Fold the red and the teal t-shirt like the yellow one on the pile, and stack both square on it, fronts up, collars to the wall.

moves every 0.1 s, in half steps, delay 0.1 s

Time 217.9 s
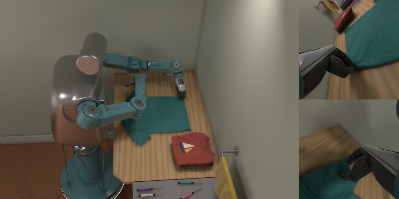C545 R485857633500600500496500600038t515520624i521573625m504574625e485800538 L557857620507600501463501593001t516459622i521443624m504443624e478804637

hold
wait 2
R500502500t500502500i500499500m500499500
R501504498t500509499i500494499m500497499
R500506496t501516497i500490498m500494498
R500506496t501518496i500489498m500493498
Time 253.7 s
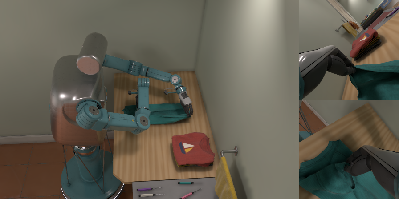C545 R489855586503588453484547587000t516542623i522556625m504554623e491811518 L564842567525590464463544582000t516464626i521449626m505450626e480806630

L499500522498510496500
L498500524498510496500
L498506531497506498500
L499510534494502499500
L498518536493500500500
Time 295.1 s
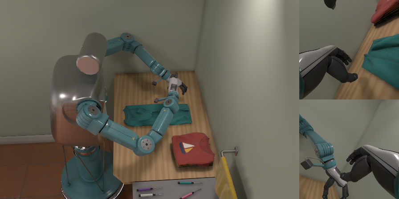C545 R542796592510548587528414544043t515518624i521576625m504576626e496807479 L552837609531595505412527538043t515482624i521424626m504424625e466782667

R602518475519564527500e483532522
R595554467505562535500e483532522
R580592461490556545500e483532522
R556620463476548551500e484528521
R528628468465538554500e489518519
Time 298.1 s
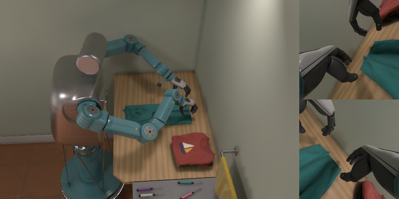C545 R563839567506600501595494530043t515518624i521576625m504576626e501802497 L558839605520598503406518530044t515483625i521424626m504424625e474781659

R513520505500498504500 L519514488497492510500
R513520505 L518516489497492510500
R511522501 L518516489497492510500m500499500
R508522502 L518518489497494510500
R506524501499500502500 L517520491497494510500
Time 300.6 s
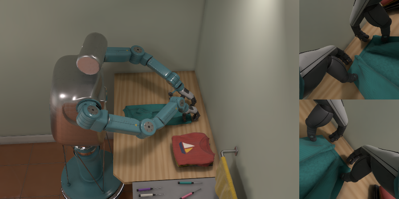C545 R568857569501600500595499530045t515517624i521577625m504577626e499804504 L566857600501600500402501518045t515483624i521423626m504423625e483788642

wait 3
R500502500 L500502500
R500504500 L502504501
R500506500 L500506500
R500508500 L500506500
L500506500
R500504500t499499500 L500506500
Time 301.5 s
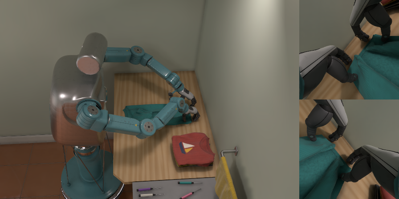C545 R568858569501600500595499530045t516517624i521577625m504577626e498805505 L566858600501600500402501518045t515483624i521423626m504423625e483789641

R500506500 L500508500t500501500
hold
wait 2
R501508498 Lt501501501
hold
hold
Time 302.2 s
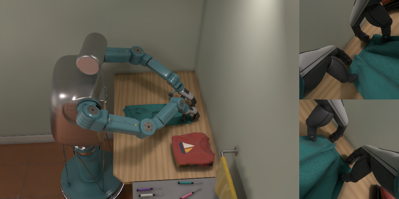C545 R568858569501600500595499530045t515517624i521577625m504577626e498805505 L566858600500600500402500518045t515483625i521423626m504423625e483789641

Rm500499500 Lt501500500i500501500
R498506499t500505500i500497500m501498500 L497508501t501494499i500504499m500502499
R497508498500500500500t500503500m500496500 L496508500t500497500i500504500m500504500
R497508498m500498500 L495508501t500497500i500502500m500501500
R498508496t501500500i499500500 Lt500501500
R497506498t500504500i500496500m500496500 L496508502t501496500i500504500m500504500
R495508497i500495500m500495500 L495508501i500505500
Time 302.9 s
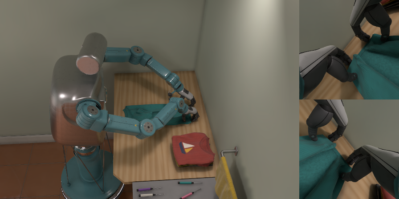C545 R567858569500600500595500530039t515520624i521574625m504574626e498805504 L565858600500600500402500518040t514480624i521426625m504425625e482789642

R495508497m500494500 L495508501i500505500m500505500
Rt501503501i500495500m500494500 L495508501t501496500i500505500m500505500
R498506496t501503501i500495500 Li500505500m500505500
R498508496t501506500i500495500m500494500 L496508502t501493500i500505500m500505500
R498508496i500495500 L495508501t501497500i500505500m500505500
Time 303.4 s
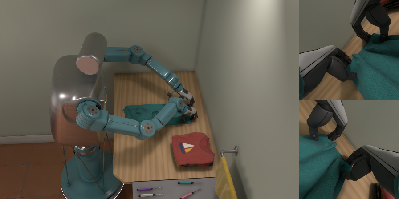C545 R566858569500600500595500530026t515525624i521566625m504566626e498806503 L564858600501600500402501518027t514476624i521434625m504433625e482789643

R497508498t500505500i500495500m500495500 Lt501494500i500505500m500505500
R497508498i500495500 L497508501i500505500m500505500
R497508498t500505500i500495500m500495500 L495508501t501493500i500506500m500505500
R498508496t501505500i500495500 Lt501496500m500505500
R498508496t501506500i500495500m500494500 L496510502t501496500i500506500m500505500
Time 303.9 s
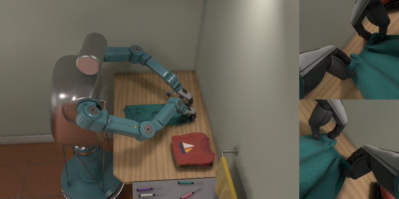C545 R565858568500600500595500530015t514530625i521559626m504559626e498806502 L563858600501600500402501518014t515469624i521441626m504440625e481789644

Rt501506500i500494500m500494500 Lt500496500i500506500m500505500
Rt500506500i500494500m500494500 Lt500496500i500507499m500505500
Rt500507499i500493499m500493499 L499508502t500495500i500508499m500505500
Rt500502499i500493499m500493499 Lt501499500i499507498m500506500
Rt501506499i500496499m500497499 Lm500506500
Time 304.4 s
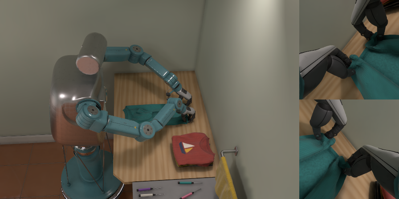C545 R564858568500600500595499530004t515533625i522552626m504552626e498807501 L562858600501600500402501518005t514467625i522447626m504447626e481789645

Rt501513496i499493497m501496497 Lt501496499i499503499m500502499
R499508497t502521494i498489496m501494496 L499510502t502488497i499507498m501502498
Rt502524492i498487495m501492496 Lt502481495i499511496m501503497
Ri498487494 Lt503478493i498514494m501505497
Ri499487494
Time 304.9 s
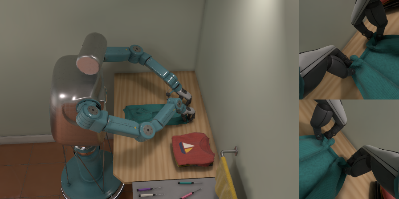C545 R564858568501600500595499530001t515535625i521550626m504552626e498807501 L563858600501600500402501518001t515466625i521449626m504450625e481789645

Ri499487494 Li499515494m500506497
R502510497t503522492 L500508504
hold
Lt501478493m500507497
L499510502i493512495
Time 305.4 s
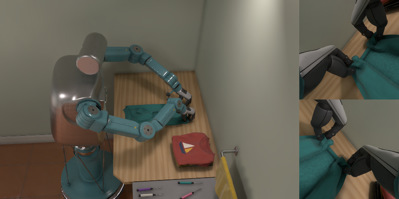C545 R564858568501600501595499531001t514535625i521551626m504552627e498807501 L563858600501600500402501518000t516466625i526451625m503450626e481789645

R501508498 Lt501478492
L499510502t501478492m501508496
Lt502478492i495514494
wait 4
R504500498 L499500502502500501500
R504490498 L499488502
R502480497498500499500 L499478502
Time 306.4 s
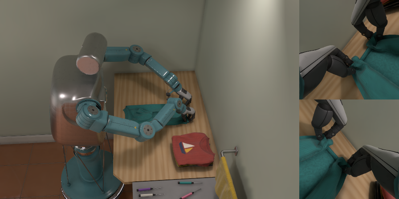C545 R565858568500600500595500530001t514535625i520551626m504552627e498806501 L562858600500600500402500518000t515464625i527452625m503452625e481788645

R499472497 L496470502501500498500
R497468498499500497500 L495470501
R496468500 L495470501499500497500
R491466499501500498500 L493468500499500497500
R489464499501500498500 L489464499
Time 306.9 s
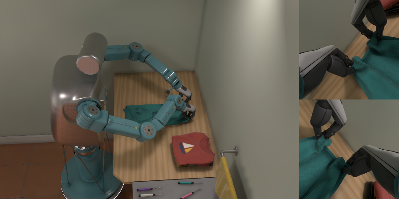C545 R564850568502600500595498531001t514536625i520551626m504552627e499805499 L561850601502600500402502517000t515464625i527452625m503452625e480785649

R488464498499500497500 L487462499501500498500
R488464498499500497500 L487464499502500497500
R484464500499500497500 L484464500500500496500
R482464499499500497500 L482464499e491476520
R480464498499500497500 L479464500499500497500
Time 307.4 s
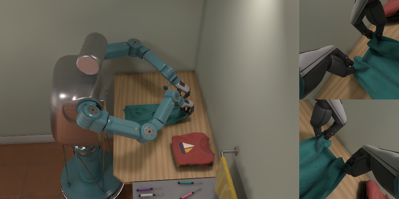C545 R560841568505600500595496531001t514536625i520551626m504552627e500803496 L558841600505600501402505517000t515464625i527452625m503452625e478780654

R479464497501500498500 L479464500
R478466499501500498500 L478468499501502498500
R476468498499500497500e505490487 L476468498501500498500
R476472498499500497500 L474470497499500497500
R476474498499500497500 L475472499
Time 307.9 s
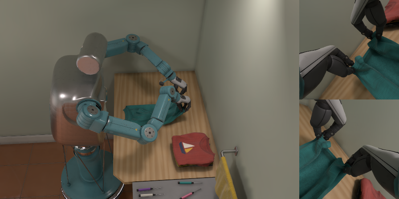C545 R555831567507600500595493530001t514536625i520551626m504552627e501801493 L552832600507600501402507517000t515464625i527452625m503452625e475776658

R475476499 L475476499501500498500
R476476498501500498500 L475478499501500498500
R476480498501500498500 L476480498
R476482498 L478482499501500498500
R478484499498500499500 L479484500
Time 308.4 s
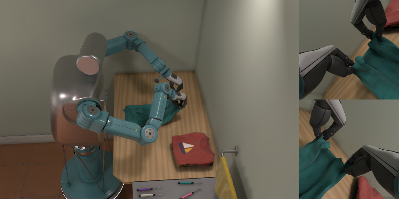C545 R548825567509600501595491530001t514536625i520551626m504552627e501801491 L546826599509600501402509517000t515464625i527452625m503452625e473774662

R482486499 L482486499
R489492499 L488492500498502499500
R497498498500500500500
L500502500500500500500
hold
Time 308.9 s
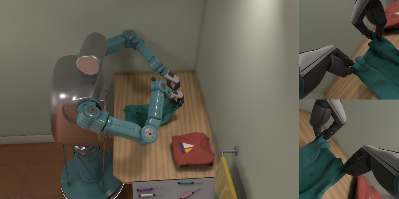C545 R545823566510600500595490530001t514536625i521551626m504552627e501801491 L543823599511599501402510518000t515464625i527452625m503452625e471773663

L500500500
hold
hold
hold
hold
hold
hold
hold
R500500500
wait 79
R502500501 L502500501 B499500500
R505500503 L505500503 B498499500
R508500507 L506500506 B496498500
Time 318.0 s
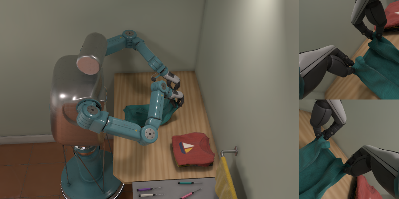C545 R545823567510600500595491530001t514536625i520551626m504552627e501801491 L543823599510599501402510517000t515464625i527452625m503452625e471773663

R509500508 L509500508 B495497500
R511500509 L512500511e500492500 B494496500
R515498511 L514500512 B492496500
R518500513 L516498512 B491495500
R517500514 L519498515 B490494500
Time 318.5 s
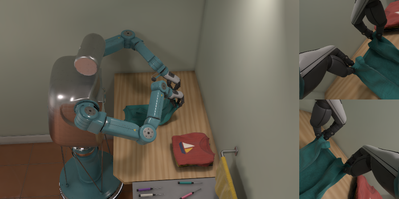C545 R545823567510600500595491530001t514536625i520551626m504552627e498799492 L543824599510599501402510517000t515464625i527452625m503452625e468772660

R522500515 L522500517 B489494500
R523500516 L522500517 B488493500
R523498520 L523500520 B487493500
R524500518 L526500519 B487492500
R526500519 L525500521 B486492500
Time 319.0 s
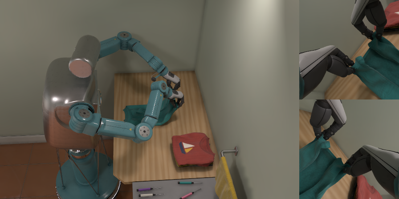C545 R545823567510600500595491530001t514536625i520551626m504552627e493797493 L543823599510599501402510517000t515464625i527452625m503452625e462773655

R528500520 L527500522 B486492500
R528498520 L525500521 B486492500
R527500522 L527500522 B486492500
R526502519 L528500520 B486492500
R524500518 L526500519 B487492500
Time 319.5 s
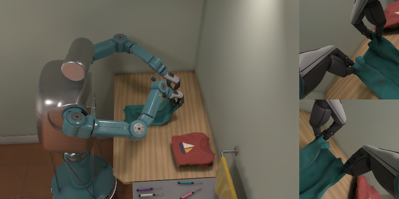C545 R545823567509600500595491530001t514536625i520551626m504552627e486794495 L543823599510599501402510517000t515464625i527452625m503452625e456773648

R524498518 L524500518 B487493500
R525500517 L524500518 B488493500
R522500517 L521498519 B489494500
R520500514 L519498515 B490494500
R518500513 L518500513 B490495500
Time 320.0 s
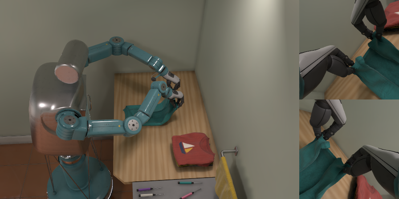C545 R545823567510600500595491530001t514536625i520551626m504552627e479790497 L543823599510599501402510517000t515464625i527452625m503452625e452773642

R515500513 L516500512 B492495500
R513500510 L512500511 B493496500
R511500509 L511502509e505494496 B494497500
R509500505 L508500507 B496498500
L506498506 B498498500
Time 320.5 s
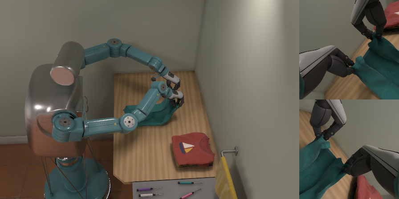C545 R545823567510600500595491530001t514536625i520551626m504552627e475787500 L542823599510599501402510517000t515464625i527452625m503452625e450773638

R503500502
hold
hold
hold
hold
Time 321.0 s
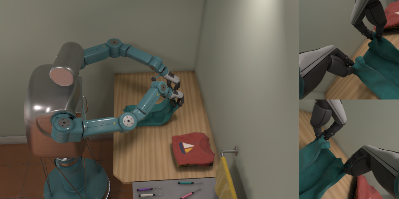C545 R545823567510600500595490530001t514536625i520551626m504552627e475787500 L543823599510599501402510517000t515464625i527452625m503452625e450773637

R500500500 L500500500
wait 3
R498498499 L498498499
R488490498501500498500e507500483 L489490496
R478482494e512496470 L481480494499500497500
R472480496501500498500e513490469 L473478494
R471484497499500497500e511488472 L471480497i493511495
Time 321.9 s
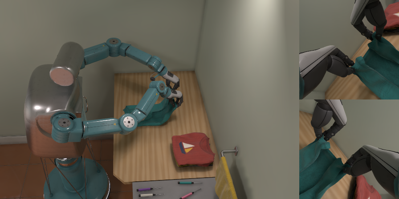C545 R542821566511599501595489530001t514536625i520551626m504552627e477786495 L540821598512599501402511517000t515464625i526452625m503452625e448771640

R469486498e507494476 L469484498501502498500
R467486497501500498500e505500480 L467486497i494512494
R464486498501500498500 L464486498499500497500i497515493
R463488497499500497500 L462486499
R460488498 L460488498499500497500
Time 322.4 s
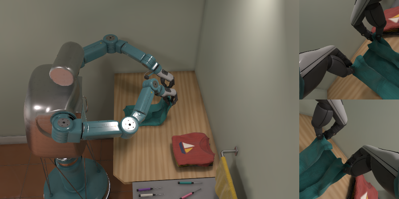C545 R534817565514599501594487530001t514536625i520551626m504552627e478786489 L531817598514599501402513518000t514463624i522449626m503452625e442770646

R457488498499500497500 L458490497i495514494
R455490497 L455492497499500497500
R454494496501500498500 L455492497500500496500
R454498496502500497500 L454496496
R454500496500500496500 L452500495501500498500
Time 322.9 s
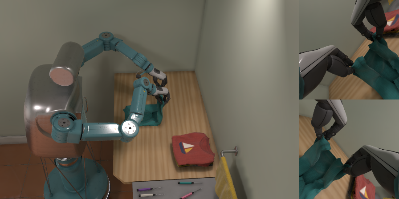C545 R522814565516599501594484530001t514536625i520551626m504552627e478789486 L520814597517599501403516518000t514463624i524451625m503452625e435770652

R451502497 L451502497501500498500
R451504497499500497500 L451504497499500497500
R451508497e499508495 L451508497499500497500e471500518
R454510496499500497500e500506496 L451512497499500497500e472500516
R454512496499500497500 L454512496
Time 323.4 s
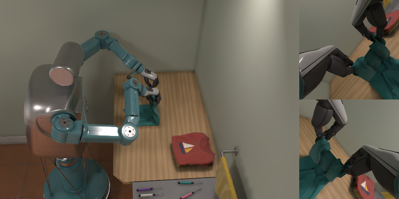C545 R510815564519598502593481530001t514536625i520551626m504552627e478792484 L508815596520598501403519517000t514463624i524451625m503452625e427770658

R455514497499500497500 L455514497501500498500
R457516498499500497500 L458516497502500497500
R458518497499500497500 L460518498
R463518497499500497500 L462520499499502497500
R464520498 L464520498
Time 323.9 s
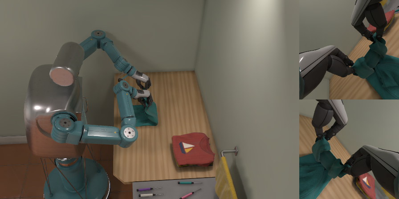C545 R498819563522597502593478530001t514536625i520551626m504552627e476796485 L496819595522597502404522518000t514463624i524451625m503452625e421773661

R466520499499500497500 L467520497501500498500
R469520498 L470520497501500498500
R471520497501500498500 L471522497499500497500
R475520499501500498500 L475520499
R478520499499500497500 L478520499501500498500
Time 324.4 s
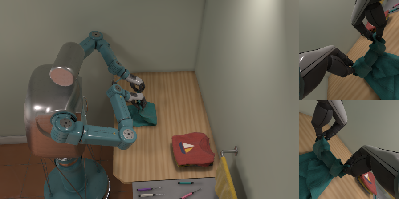C545 R490825563524597502592476530001t514536625i520551626m504552627e474801485 L488825595525597501405524518000t514463624i524451625m503452625e417776663

R480518498 L481518501501500498500
R488512500 L488512500
R496504500
hold
hold
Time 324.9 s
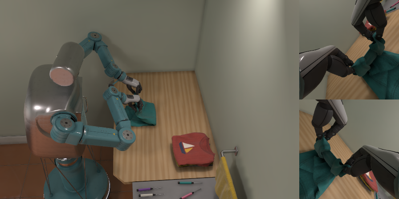C545 R487828562525597501592475530001t514536625i520551626m504552627e473802486 L485828595526597502405525518000t514463624i524451625m503452625e415778663

hold
hold
Le496512500
Le492528498
R500500500501500498500 Le489538499
Re504494498 Le489542496
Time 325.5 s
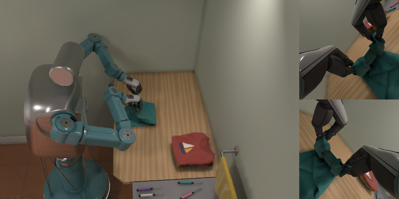C545 R487828562526597502592475530001t514536625i520551626m504552627e473802485 L485828595525597502405525518000t514463624i524451625m503452625e414782663

Le488544493
Le488544493
Le489546491
L500500500e488548489
Le488552484
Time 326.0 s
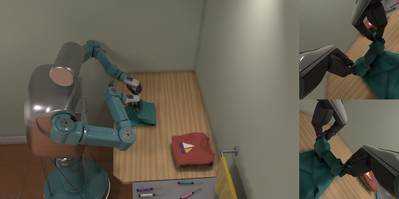C545 R487828562526597502592475530001t514536625i520551626m504552627e474801485 L485828595525597501405525518000t514463624i524451625m503452625e411794661

L498500499501500498500e486554480
L500500500e486558476
Le486562471
Le488566465
Le487568458
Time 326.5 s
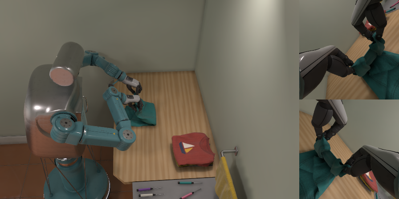C545 R487828562526597502592475530001t514536625i520551626m504552627e474801485 L485828595526597502405525518000t514463624i524451625m503452625e407810654

Le489570450
Le493554457
hold
hold
L500500500
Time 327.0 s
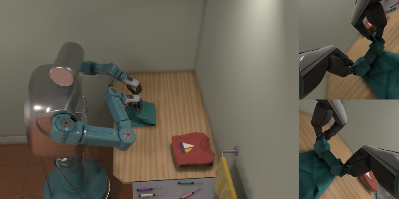C545 R487828562526597502592475530001t514536625i520551626m504552627e474801485 L485828595526597502405525518000t514463624i524451625m503452625e405820646

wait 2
R509492501499500502500 L509492501499500502500
R515484502 L516484500
R522478501501500503500 L522478501501500503500
R524478502501500503500 L524478502500500504500
R530478501500500504500 L527476502
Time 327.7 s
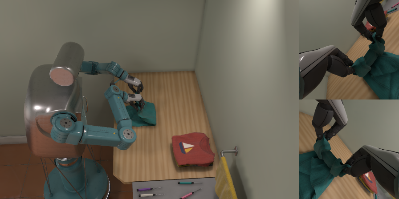C545 R490824563524597502592476530001t514536625i520551626m504552627e475799485 L489824595525597502405524518000t514463624i524451625m503452625e412819645

R531476502 L531476502500500504500
R534478501500500504500 L533478503
R536480502 L536480502500500504500
R540482502500500504500 L537482503
R542484503500498504500 L542484503500500504500
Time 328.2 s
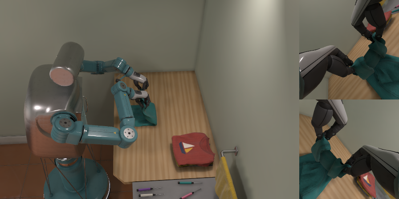C545 R499819563521598501593480530001t514536625i520551626m504552627e477795485 L497819595521598501404520518000t514463624i524451625m503452625e422816642

R545486503500500504500 L545486503500500504500
R545488503500500504500e507480500 L546488504499500506500
R546488504500500504500e507478500 L546490504499500506500
R547492502500500504500 L546490504500500504500
R545494503500500504500 L543494502500500504500
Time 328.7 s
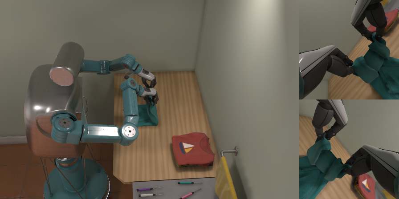C545 R511816564516599501594485531001t514536625i520551626m504552627e478790485 L508815596515599501403515518000t514463624i524451625m503452625e432812638

R540498502500500504500 L540498502
R536504502500500504500 L537504503501500503500
R533512503501500503500 L535510504501500503500
R531516502501500503500 L531516502
R530520501501500503500 L529522503499500502500
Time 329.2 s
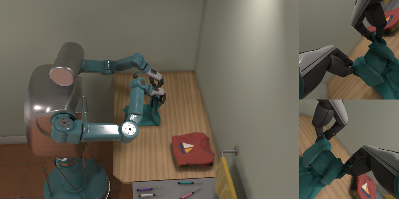C545 R520817565512599500594488531001t514536625i520551626m504552627e478789487 L518816597512599501402512518000t514463624i524451625m503452625e438810634

R525522501 L525522501499500502500
R520520502501500503500 L520520502501500503500
R511512501 L511512501
R504504500500500500500 L504504500
hold
